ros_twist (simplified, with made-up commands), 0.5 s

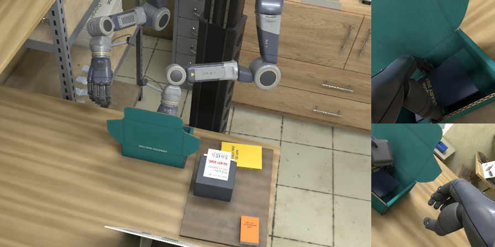R 451 -172 992, 14 13 -98, 87 46 18, 25, tips 15 27 124, 21 67 125, 4 67 125, -12 67 121, -28 69 109. L 447 24 887, 1 -4 -100, -97 -25 0, 79, tips 15 0 125, 24 -94 126, 7 -94 125, -10 -43 56, -22 -42 51. Base. Camera 1413 524 2174, -62 -26 -74, -45 89 6

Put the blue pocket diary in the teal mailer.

right_twist: {linear: {x: 0.000, y: 0.000, z: 0.000}, angular: {x: 0.00, y: 0.00, z: 0.00}}
right_gripper: {position: 0.026}
right_thumb: {thumb_x: 0.000, thumb_y: 0.000, thumb_z: 0.000}
right_index: {index_x: 0.000, index_y: 0.000, index_z: 0.000}
right_middle: {middle_x: 0.000, middle_y: 0.000, middle_z: 0.000}
right_ring: {ring_x: 0.000, ring_y: 0.000, ring_z: 0.000}
right_little: {little_x: 0.000, little_y: 0.000, little_z: 0.000}
left_twist: {linear: {x: 0.000, y: -0.001, z: -0.037}, angular: {x: 0.00, y: 0.00, z: 0.00}}
left_gripper: {position: 0.064}
left_thumb: {thumb_x: 0.000, thumb_y: 0.000, thumb_z: 0.000}
left_index: {index_x: 0.000, index_y: 0.000, index_z: 0.000}
left_middle: {middle_x: 0.000, middle_y: 0.000, middle_z: 0.000}
left_ring: {ring_x: 0.000, ring_y: 0.000, ring_z: 0.000}
left_little: {little_x: 0.000, little_y: 0.000, little_z: 0.000}
cmd_vel: {linear: {x: 0.000, y: 0.000}, angular: {z: 0.000}}
